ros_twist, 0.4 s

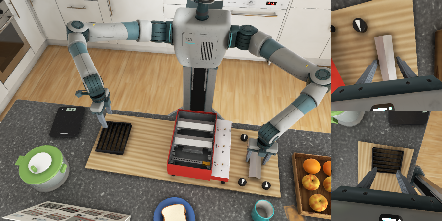R 581 -411 1122, 0 0 -100, -100 0 0, 72. L 608 349 950, -1 0 -100, 6 100 0, 72. Base. Camera 1288 76 2193, -59 -15 -79, -18 98 -5

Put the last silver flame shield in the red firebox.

right_twist: {linear: {x: 0.000, y: 0.000, z: 0.000}, angular: {x: 0.00, y: 0.00, z: 0.00}}
right_gripper: {position: 0.072}
left_twist: {linear: {x: -0.001, y: 0.001, z: -0.001}, angular: {x: 0.00, y: 0.00, z: 0.00}}
left_gripper: {position: 0.051}
cmd_vel: {linear: {x: 0.000, y: 0.000}, angular: {z: 0.000}}
